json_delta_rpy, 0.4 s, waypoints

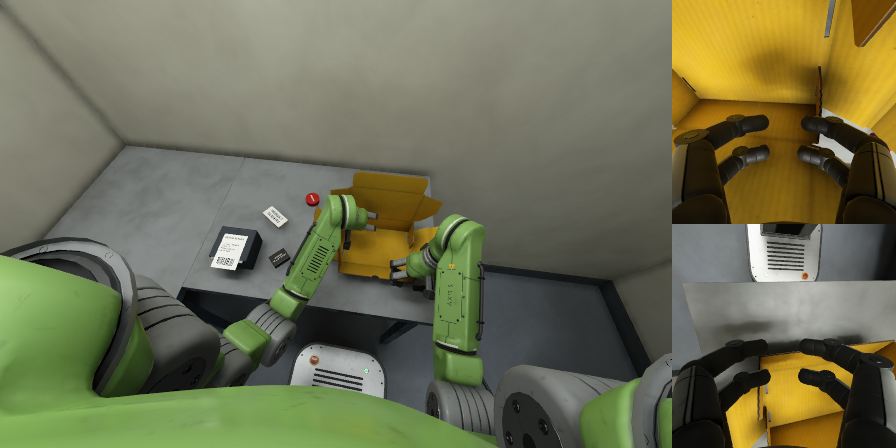R 357 -146 73, -7 19 -98, -2 98 19, 30, tips 19 -23 130, 18 23 130, -18 23 131, -18 -23 131. L 537 16 75, 49 -17 -85, 9 99 -15, 31, tips 18 24 131, 18 -23 130, -18 -23 130, -18 23 131. Base. Head 10 58. Camera 96 11 748, 52 9 -85, 17 -98 0

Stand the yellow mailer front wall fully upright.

{"right": {"position": {"x": 48.0, "y": 1.6, "z": -3.7}, "rotation": {"roll": 0.0, "pitch": 4.5, "yaw": -0.1}, "grip": 0.24, "thumb": {"thumb_x": 0.0, "thumb_y": -0.2, "thumb_z": 0.1}, "index": {"index_x": 0.0, "index_y": 0.1, "index_z": 0.3}, "middle": {"middle_x": 0.0, "middle_y": 0.3, "middle_z": 0.1}, "ring": {"ring_x": 0.0, "ring_y": -0.3, "ring_z": 0.1}}, "left": {"position": {"x": -0.5, "y": 1.1, "z": -11.2}, "rotation": {"roll": -0.8, "pitch": 0.3, "yaw": -0.1}, "grip": 0.30, "thumb": {"thumb_x": 0.2, "thumb_y": 6.6, "thumb_z": 4.7}, "index": {"index_x": 0.0, "index_y": -0.1, "index_z": -0.1}, "middle": {"middle_x": 0.0, "middle_y": -0.5, "middle_z": -0.1}, "ring": {"ring_x": 0.0, "ring_y": 0.6, "ring_z": 0.3}}, "base": {"forward": -0.1, "left": 0.1, "turn_left": 0.0}, "head": {"pan": -0.1, "tilt": 0.0}}
